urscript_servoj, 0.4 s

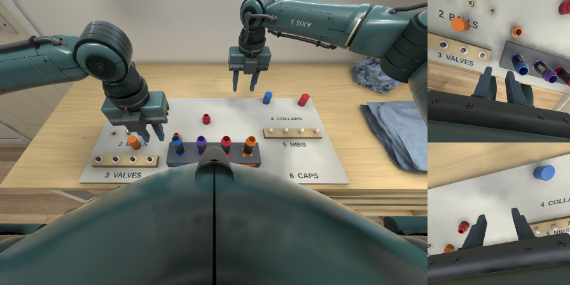R joints 93 20 -97 72 -86 85 -129, 551 -98 121, 0 0 -100, 0 -100 0, 46. L joints 85 48 -82 130 90 -95 85, 334 151 145, 1 -1 -100, 6 -100 1, 26. Torso joints 366. Base. Head 0 57. Camera 99 0 480, 54 0 -84, 0 -100 0
servoj([1.6203, 0.3524, -1.6947, 1.2484, -1.4949, 1.4865, -2.2563]) # right
rq_move(148) # right
servoj([1.4857, 0.8398, -1.4338, 2.2761, 1.5668, -1.6518, 1.4896]) # left
rq_move(194) # left
set_torso([0.366])
set_base([0.000, 0.000, 0.0000])
set_head([0.0024, 0.9989])

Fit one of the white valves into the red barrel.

servoj([1.3479, 1.0042, -1.5070, 2.3278, 1.3888, -1.5563, 1.4092]) # left
set_base([0.000, 0.000, -0.0001])
set_head([0.0034, 0.9983])
